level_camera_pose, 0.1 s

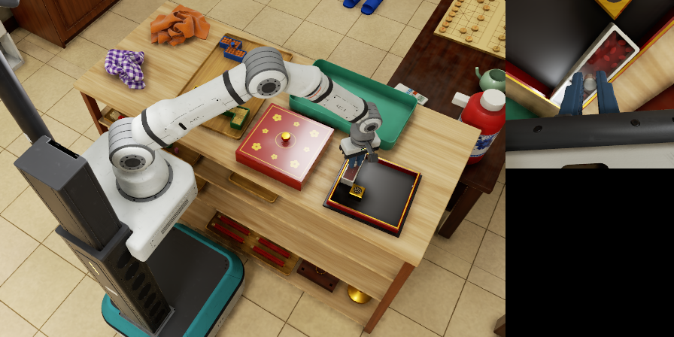R 299 1263 864, 1 100 0, -95 1 -31, 15. Base. Camera 1314, -2 83 56, 100 2 0
R575816466501600500405501469015 B500500500

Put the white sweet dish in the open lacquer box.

R574816466501600500405501469036
